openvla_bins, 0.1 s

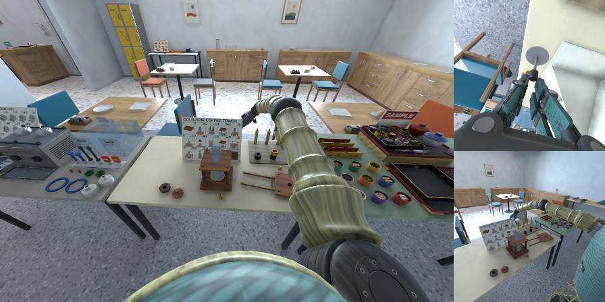R 80 -180 1179, -64 55 54, -8 66 -75, 15. Base. Head -27 41. Camera 771, 0 -76 -66

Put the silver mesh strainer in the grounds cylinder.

128 121 123 128 128 128 0 128 128 128 128 128
